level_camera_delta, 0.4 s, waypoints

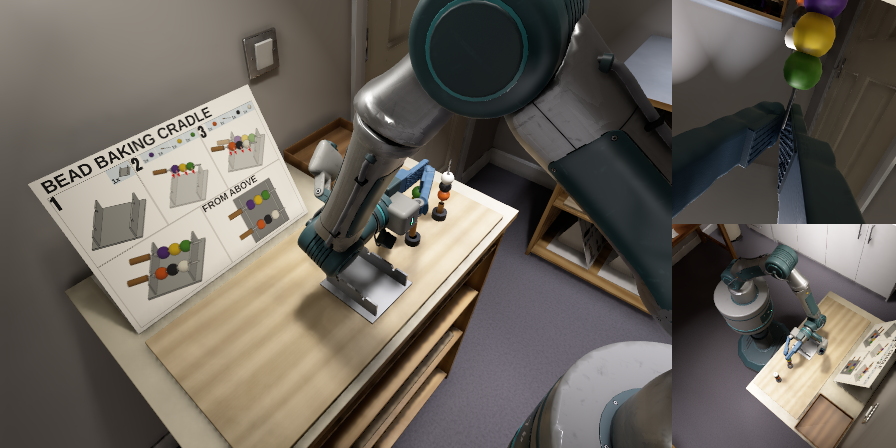R 152 470 600, 67 4 74, -74 0 67, 2. Camera 661, -1 71 71, 100 2 0

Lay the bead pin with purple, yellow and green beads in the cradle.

R499487505477499522498
